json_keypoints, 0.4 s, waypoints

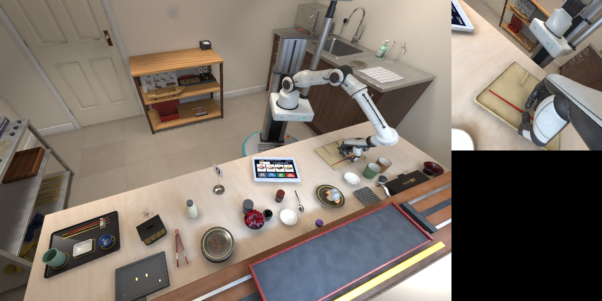R 531 324 15, 8 5 -100, -88 -47 -10, 0, tips 25 51 155, 26 83 157, 9 62 106, -14 57 94, -30 55 85. Base. Camera 1439 -412 985, -70 -3 -72, -5 100 0
{"arm": {"points": [520.6, 317.5, 134.6, 539.5, 328.3, 16.2, 521.5, 318.7, 14.2], "thumb": [24.6, 50.5, 154.7], "index": [26.0, 83.0, 156.7], "middle": [9.0, 61.6, 105.6], "ring": [-13.9, 57.1, 93.6], "little": [-30.3, 55.5, 84.7]}, "base": [0.0, 0.0, 0.000]}

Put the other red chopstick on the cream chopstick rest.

{"arm": {"points": [521.0, 317.5, 125.0, 540.0, 328.3, 6.6, 521.8, 318.5, 4.6], "thumb": [24.5, 50.4, 154.7], "index": [25.5, 83.7, 156.5], "middle": [8.9, 61.5, 105.9], "little": [-30.0, 55.6, 84.8]}, "base": [-0.1, 0.1, 0.000]}
